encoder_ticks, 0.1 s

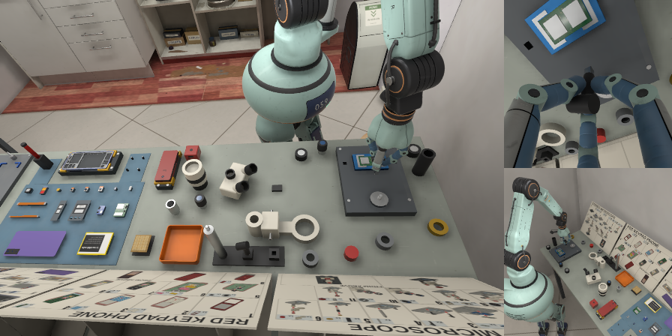R joints 21 26 120 2 29 -6, 389 -155 928, 0 -1 -100, 96 -29 1, 8, tips 0 -11 147, 10 6 146, -11 7 147. Torso joints 311. Base. Camera 549 -637 1514, -52 34 -79, 67 73 -13
2286,2345,3408,2076,2380,1976,8,0,-11,147,10,6,146,-11,7,147,311,0,0,2048

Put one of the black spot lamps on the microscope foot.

2210,2336,3436,2079,2362,2043,0,0,2,140,-4,-2,137,6,-5,136,311,0,0,2048
